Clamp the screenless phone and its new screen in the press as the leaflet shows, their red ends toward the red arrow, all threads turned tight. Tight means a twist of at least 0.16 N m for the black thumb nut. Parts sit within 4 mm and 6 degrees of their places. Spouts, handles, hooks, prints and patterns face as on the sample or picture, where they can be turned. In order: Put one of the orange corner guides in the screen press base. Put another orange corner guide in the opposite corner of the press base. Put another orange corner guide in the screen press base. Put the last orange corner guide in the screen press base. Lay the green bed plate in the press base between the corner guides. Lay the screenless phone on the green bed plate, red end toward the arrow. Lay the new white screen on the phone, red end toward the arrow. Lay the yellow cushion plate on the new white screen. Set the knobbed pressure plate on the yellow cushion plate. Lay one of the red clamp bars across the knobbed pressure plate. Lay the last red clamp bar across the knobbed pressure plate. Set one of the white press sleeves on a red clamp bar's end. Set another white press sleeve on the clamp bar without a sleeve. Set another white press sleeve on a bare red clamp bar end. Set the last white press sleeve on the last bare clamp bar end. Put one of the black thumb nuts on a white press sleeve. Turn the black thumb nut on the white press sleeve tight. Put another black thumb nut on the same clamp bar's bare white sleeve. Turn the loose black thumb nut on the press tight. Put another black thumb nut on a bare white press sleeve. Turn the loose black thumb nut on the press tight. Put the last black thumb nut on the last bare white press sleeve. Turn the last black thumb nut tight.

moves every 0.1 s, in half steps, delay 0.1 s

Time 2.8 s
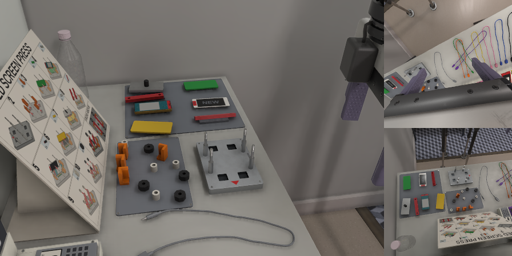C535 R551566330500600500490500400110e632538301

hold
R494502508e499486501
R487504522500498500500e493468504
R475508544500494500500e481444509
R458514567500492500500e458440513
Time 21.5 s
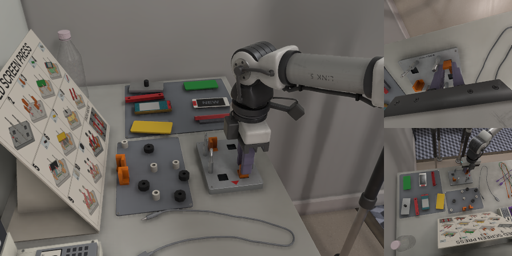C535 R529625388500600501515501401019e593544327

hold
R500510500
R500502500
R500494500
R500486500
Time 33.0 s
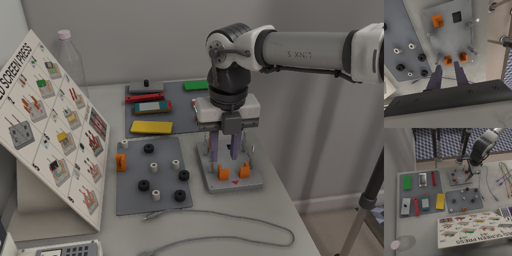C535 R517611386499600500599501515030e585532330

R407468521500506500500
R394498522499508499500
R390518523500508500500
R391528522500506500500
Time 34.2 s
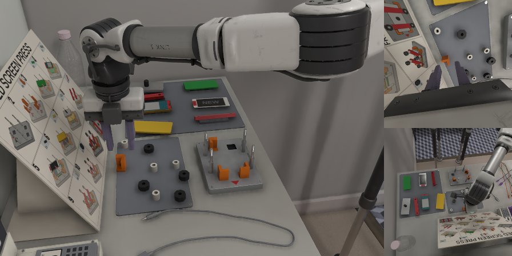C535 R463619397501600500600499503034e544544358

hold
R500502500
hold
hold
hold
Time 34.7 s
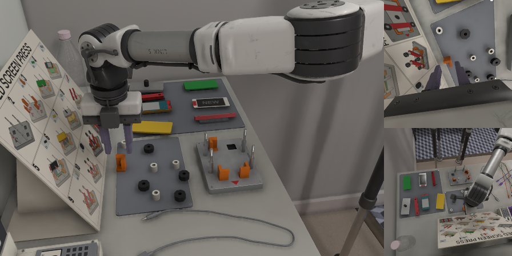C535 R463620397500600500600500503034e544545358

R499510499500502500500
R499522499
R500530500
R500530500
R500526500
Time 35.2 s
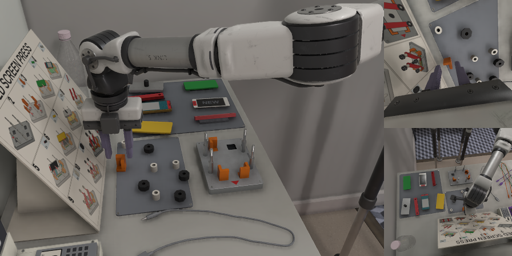C535 R463625397500600500600500502034e543547358

R500518500
R500510500
hold
hold
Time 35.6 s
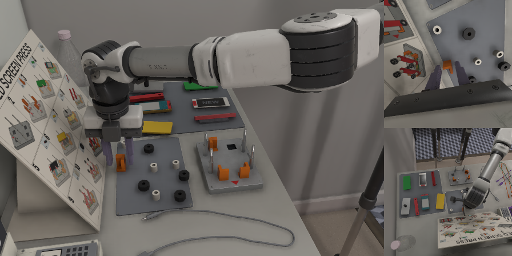C535 R463628397500600500600500502034e543549359

R500498500500500500480
hold
hold
hold
hold
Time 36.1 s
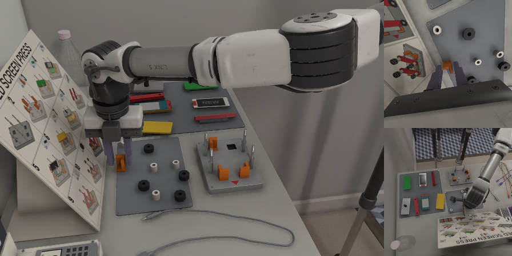C535 R463628397500600500600500502019e543549359

hold
hold
R500500500500500500492
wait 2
R500484500
R506466500
R527442506500498500500
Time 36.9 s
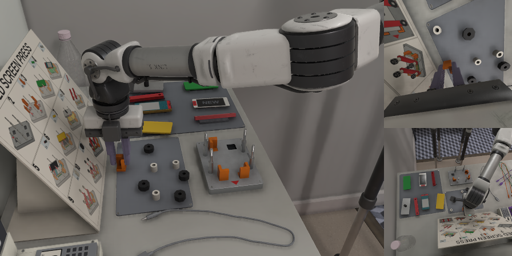C535 R463626397500600500600500502019e543547358

R553430512500496500500
R577434517500496500500
R595450523501496499500e548470452
R603464526501494499500
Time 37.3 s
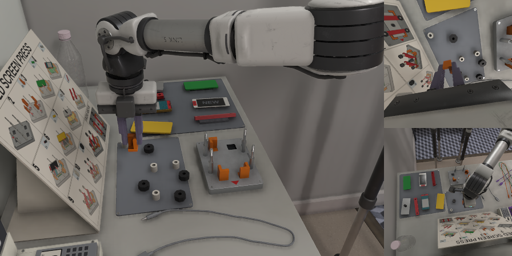C535 R476613400499600500600501504019e552538349

R606472526501492499500
R608480525500494497500
R608484525500494497500
R605490525500494497500
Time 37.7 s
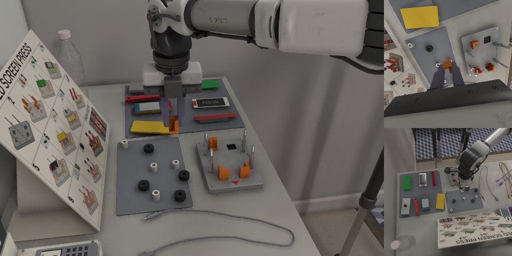C535 R498607405500600500600500509019e563533341

R602498525500494500500
R595512523500494500500
R585526521501494499500
R559546515
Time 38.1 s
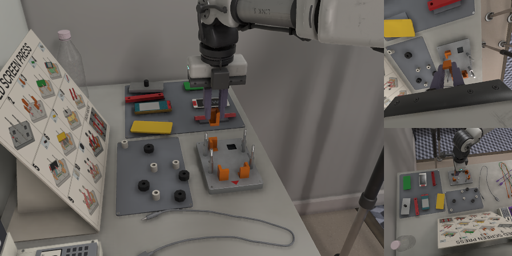C535 R518608410499600500599501513019e570531337

R534562508
R514560504
R504546502
R501526501
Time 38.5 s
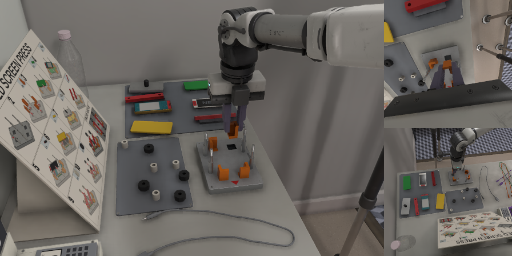C535 R525619412500600500599500514019e570537336

R500512500
hold
R500502500
hold
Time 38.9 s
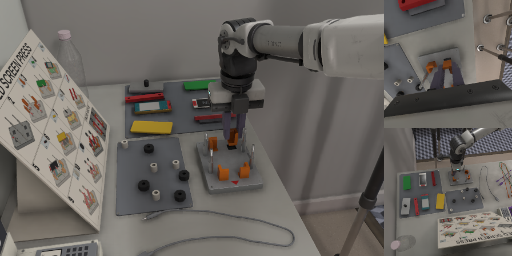C535 R525622412500600500599500514019e569538336

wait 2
R499510501
R499518501
R500520500
R499516499
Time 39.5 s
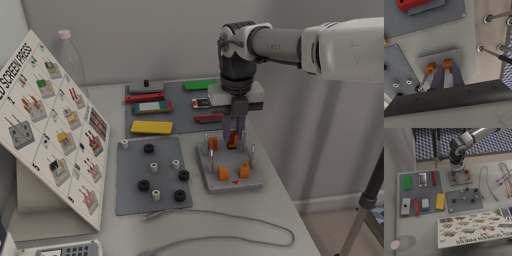C535 R525624412500600500599500514019e569540337

R499512499
R500510500
R500508500
hold
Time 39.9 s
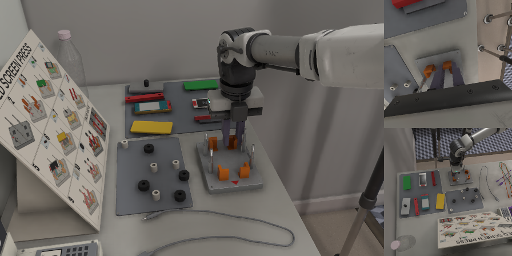C535 R525627412500600500599500514019e568541337

hold
R500500500
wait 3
R500500500500500500511
hold
hold
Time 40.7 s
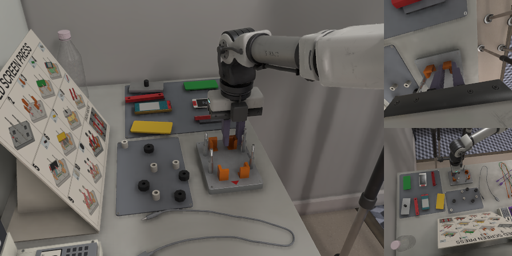C535 R525627412500600500599500514019e568541337

hold
hold
hold
R500496500
R500484500
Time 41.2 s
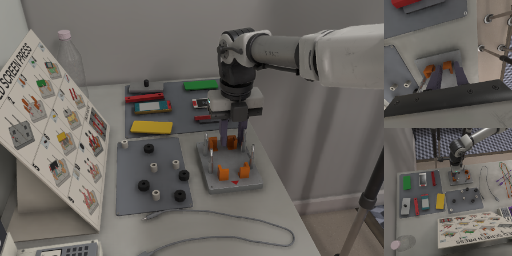C535 R525626412500600500599500514030e568540337

R498466504500496500500
R496442520500488500500
R490434543500476500529
R486450571500460500500
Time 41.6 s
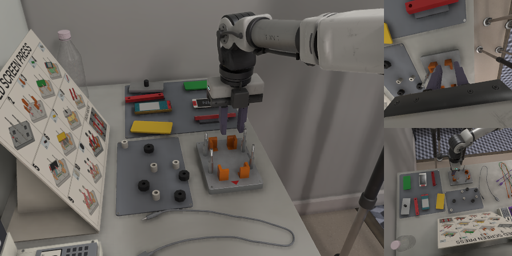C535 R523614418500600500596500527030e566535339

R483474592500446500500
R481494602500442500500
R480504604500442500500
R481510602500442500500
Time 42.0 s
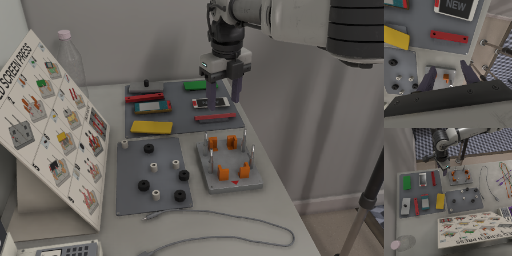C535 R520613437500600500580500560059e549535353

R481512602500440500500
R480512601500440500500e436524591
R480512601501442501500
R481514602501442501500
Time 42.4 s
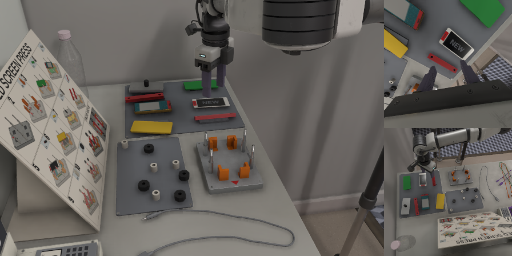C535 R516616459501600500548500588059e535540372

R480514601501442501500
R481514597500444500500
R483516592500446500500
R485518586501450501500
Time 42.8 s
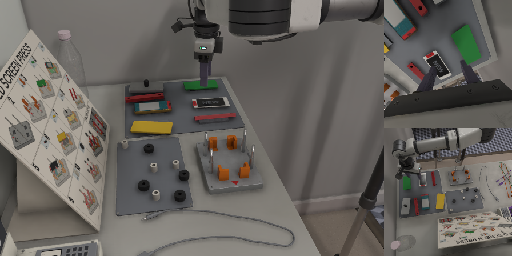C535 R511619480501600500508500600059e526543392

R486522571501460501500
R489524547501474501500
R494522527501484501500
R498514510
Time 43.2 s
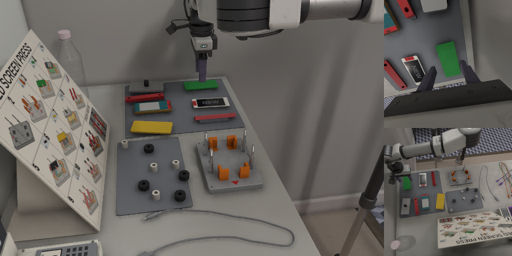C535 R509624491500600500486500599059e524547403

R500508503
hold
hold
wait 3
R500514497
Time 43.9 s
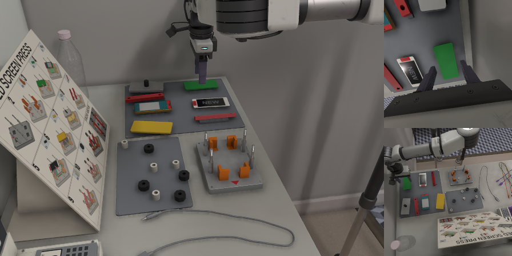C535 R509625491500600501486499599059e524547403

R502526496
R503530497
R501524499
hold
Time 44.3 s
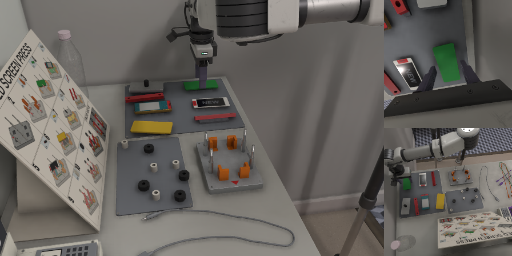C535 R510630491500600501486499599059e524550403

R500504500
hold
R500500500500500500485
hold
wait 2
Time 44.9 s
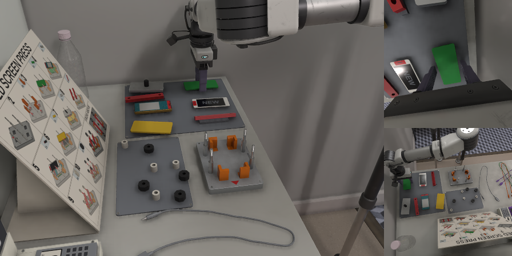C535 R510631490500600501486499599050e524550403

hold
hold
R500500500500500500495
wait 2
R501494486500506500500
R503488468500516500500
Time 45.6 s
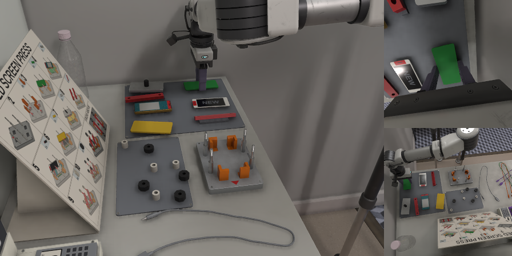C535 R510630490500600501487499599046e524550402

R506480441500528500500
R511474418499540499500
R511470404499546499500
R513468400500550500500e531478403
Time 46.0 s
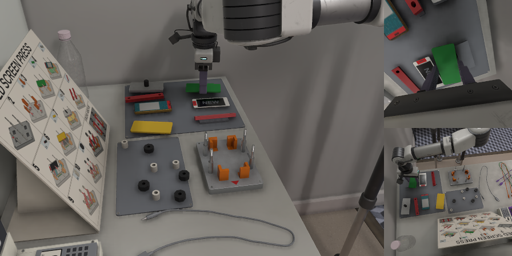C535 R512625474500600500514500599046e528545387

R512468399500550500500
R513470397499550499500
R513470397499550499500
R512468399499550499500
